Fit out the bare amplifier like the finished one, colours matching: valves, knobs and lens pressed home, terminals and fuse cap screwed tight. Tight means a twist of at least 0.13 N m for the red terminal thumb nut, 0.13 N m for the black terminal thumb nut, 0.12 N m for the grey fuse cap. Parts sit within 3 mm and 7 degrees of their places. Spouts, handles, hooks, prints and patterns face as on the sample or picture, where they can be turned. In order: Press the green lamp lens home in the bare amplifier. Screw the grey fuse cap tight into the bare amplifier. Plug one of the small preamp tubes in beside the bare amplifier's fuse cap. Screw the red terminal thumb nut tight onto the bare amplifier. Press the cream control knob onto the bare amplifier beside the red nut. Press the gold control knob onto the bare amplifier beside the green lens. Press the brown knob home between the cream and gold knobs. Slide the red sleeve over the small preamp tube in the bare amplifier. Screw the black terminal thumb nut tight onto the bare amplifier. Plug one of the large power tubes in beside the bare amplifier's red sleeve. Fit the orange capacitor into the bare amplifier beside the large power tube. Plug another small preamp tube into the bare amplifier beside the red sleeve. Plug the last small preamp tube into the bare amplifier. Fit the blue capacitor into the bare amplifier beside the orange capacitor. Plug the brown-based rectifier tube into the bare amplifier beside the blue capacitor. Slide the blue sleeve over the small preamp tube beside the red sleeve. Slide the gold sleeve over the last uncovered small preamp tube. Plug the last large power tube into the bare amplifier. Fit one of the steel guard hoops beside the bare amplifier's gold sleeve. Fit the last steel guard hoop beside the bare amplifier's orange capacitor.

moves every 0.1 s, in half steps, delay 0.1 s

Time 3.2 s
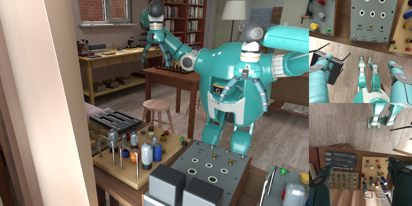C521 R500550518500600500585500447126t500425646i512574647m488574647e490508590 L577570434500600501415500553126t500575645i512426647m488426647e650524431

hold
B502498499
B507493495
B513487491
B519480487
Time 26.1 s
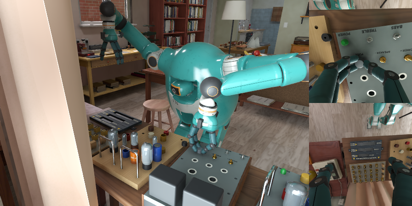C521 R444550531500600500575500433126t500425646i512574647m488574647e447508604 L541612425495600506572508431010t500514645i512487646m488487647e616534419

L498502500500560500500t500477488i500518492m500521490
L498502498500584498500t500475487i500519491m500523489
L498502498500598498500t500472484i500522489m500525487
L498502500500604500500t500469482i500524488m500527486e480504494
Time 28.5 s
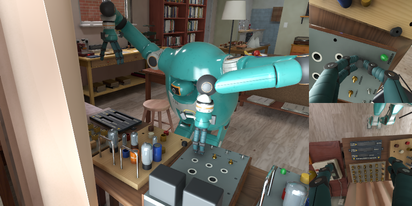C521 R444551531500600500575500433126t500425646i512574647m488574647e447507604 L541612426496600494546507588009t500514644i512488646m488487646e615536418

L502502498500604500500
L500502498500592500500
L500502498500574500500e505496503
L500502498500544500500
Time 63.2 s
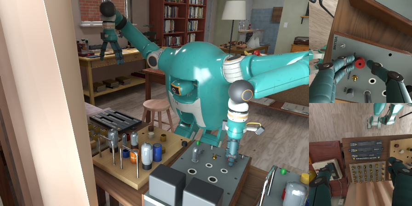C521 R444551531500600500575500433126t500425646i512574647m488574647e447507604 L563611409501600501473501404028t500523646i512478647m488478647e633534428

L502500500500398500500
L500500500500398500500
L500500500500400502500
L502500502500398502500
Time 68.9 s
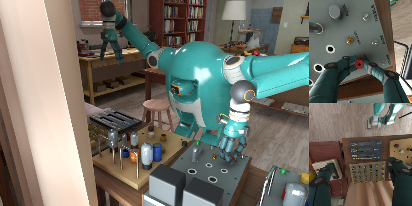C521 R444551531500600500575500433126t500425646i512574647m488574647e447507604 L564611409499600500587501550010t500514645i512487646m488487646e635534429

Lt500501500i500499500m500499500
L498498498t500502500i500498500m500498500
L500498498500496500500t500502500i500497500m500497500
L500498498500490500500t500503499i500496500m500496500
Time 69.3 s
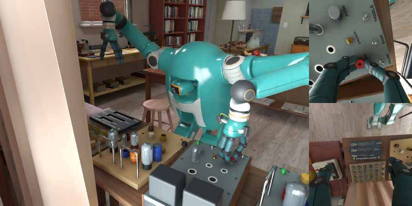C521 R444551531500600500575500433126t500425646i512574647m488574647e447507604 L564611409499600500588501548015t500517646i512485647m488486646e635535429

L500498500500466500500t500506499i500492500m500492500
L500500500500440502500t500506499i500494500m500494500
L500500502500418502500t500504500
L498500502500404500500t500501500
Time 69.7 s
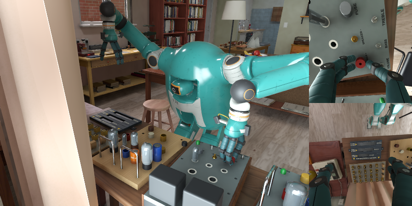C521 R444551531500600500575500433126t500425646i512574647m488574647e447507604 L564611409498600500567501574028t500523645i512479647m488479646e635534429

L498500500500398500500
L498500500500396502500
L500500500500396502500
L500500500500396500500
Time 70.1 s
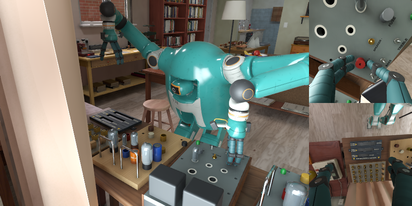C521 R444551531500600500575500433126t500425646i512574647m488574647e447507604 L563611409499600499497501600029t500524645i512478647m488478646e635535428

L498500500500398500500
L498500498500398500500
L500500498500398502500
L500500498500396502500
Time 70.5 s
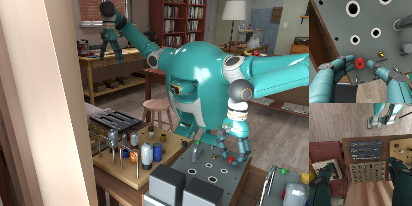C521 R444551531500600500575500433126t500425646i512574647m488574647e447507604 L563611409500600499428501570029t500524645i512478647m488478646e634536428

L500500500500396500500
L498500500500398500500e498496498
L500500498500398502500
L500500498500398502500
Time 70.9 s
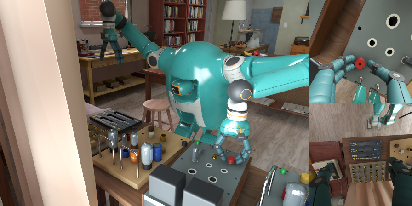C521 R444551531500600500575500433126t500425646i512574647m488574647e447507604 L563611409501600499400501509029t500524645i512478647m488478646e633536427

L502502500500398500500
L500500500500398500500
L500500498500396500500
L502500498500396500500
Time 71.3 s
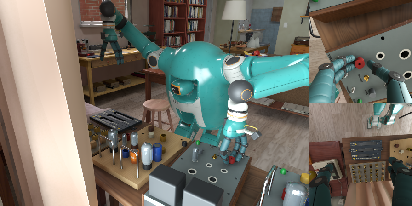C521 R444551531500600500575500433126t500425646i512574647m488574647e447507604 L563611409501600500422501437029t500524645i512478647m488478646e633536427

L502500500500398502500
L502500500500398502500
L502500500500396500500
L502500500500398500500
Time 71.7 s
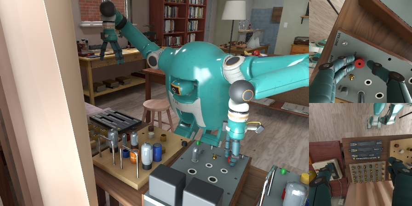C521 R444551531500600500575500433126t500425646i512574647m488574647e447507604 L564611409501600501489501401029t500524645i512478647m488478646e634536427

L500500500500398500500
L500500502500396502500
L500500502500396502500
L502500500500400500500
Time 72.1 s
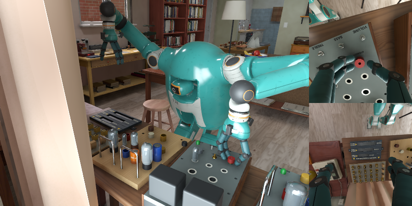C521 R444551531500600500575500433126t500425646i512574647m488574647e447507604 L564611409500600502562501421029t500524645i512478647m488478646e634536428

L502500500500412500500
L500500500500426502500
L500500502500458502500
L500500502500486500500
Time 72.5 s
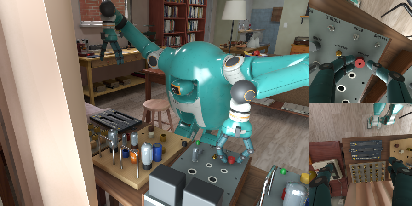C521 R444551531500600500575500433126t500425646i512574647m488574647e447507604 L564611409499600501597501476029t500524645i512478647m488478646e635535428

hold
hold
L500500500500500500500t500497500i500504500m500504500
Lt500496500i500505500m500505500
hold
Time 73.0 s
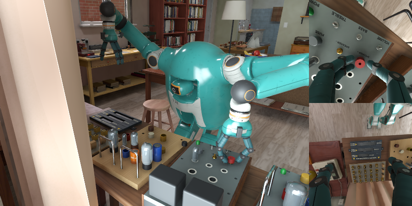C521 R444551531500600500575500433126t500425646i512574647m488574647e447507604 L564611409499600501598501482028t500523645i512478647m488478646e635535428

Lt500496500i500505500m500505500
Lt500496500i500505500m500505500
Li500505500m500505500
Lt500496500i500501500m500505500
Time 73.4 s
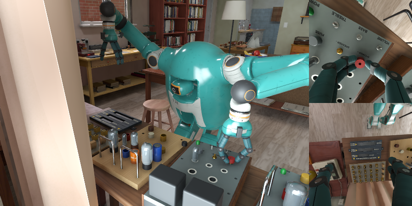C521 R444551531500600500575500433126t500425646i512574647m488574647e447507604 L564611409499600501598501482017t500518645i512484647m488485647e635535428

Lt500500501i500501499m500501500
Lt500488495i500511496m500509496
Lt500477488i500520491m500518491
L500500500500504500500t500477488
L500498498500530500500t500477489i500519492m500518492
L500498498500560500500t500478489
